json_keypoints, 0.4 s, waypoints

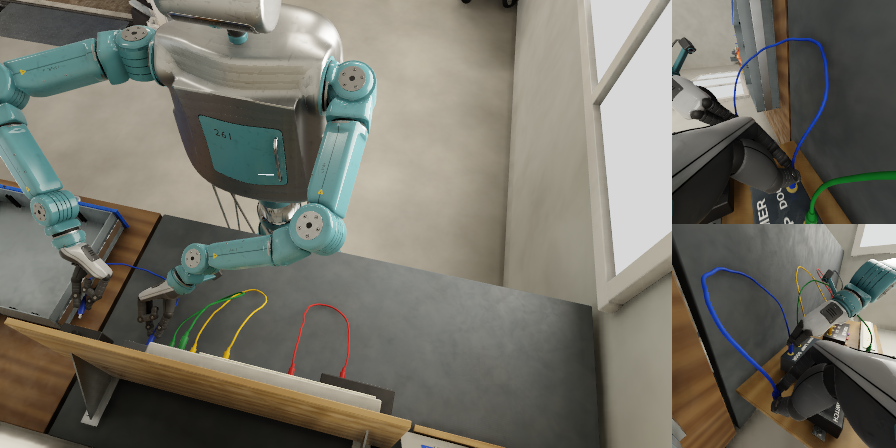R 528 -256 988, 77 -14 -62, -1 97 -23, 1, tips 10 33 125, 16 54 126, 6 45 64. L 538 -109 927, 79 3 -61, 0 100 5, 0, tips 18 -36 125, 16 -53 126, 6 -45 63. Base. Camera 765 380 1947, -51 -12 -85, -24 97 0
{"right": {"points": [435.7, -238.7, 1062.5, 528.3, -266.0, 990.4, 528.1, -245.2, 985.5], "thumb": [9.5, 33.0, 124.8], "index": [16.4, 53.9, 126.2], "middle": [6.5, 44.9, 64.0]}, "left": {"points": [442.6, -111.8, 1000.2, 537.8, -98.8, 927.6, 537.7, -118.8, 926.7], "thumb": [17.7, -35.9, 125.0], "index": [16.4, -52.8, 125.9], "middle": [6.2, -44.5, 62.7]}, "base": [0.0, 0.0, 0.000]}

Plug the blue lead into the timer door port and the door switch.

{"right": {"points": [437.1, -238.1, 1062.6, 528.9, -265.5, 989.7, 528.9, -246.0, 985.1], "thumb": [13.1, 43.9, 122.2], "index": [17.7, 44.3, 123.6], "middle": [6.5, 44.8, 63.3]}, "left": {"points": [455.3, -107.8, 999.5, 550.8, -93.5, 927.7, 550.9, -113.5, 926.6], "thumb": [16.2, -45.0, 122.2], "index": [18.1, -42.4, 122.4], "middle": [6.2, -44.6, 62.6]}, "base": [0.1, 0.3, 0.000]}
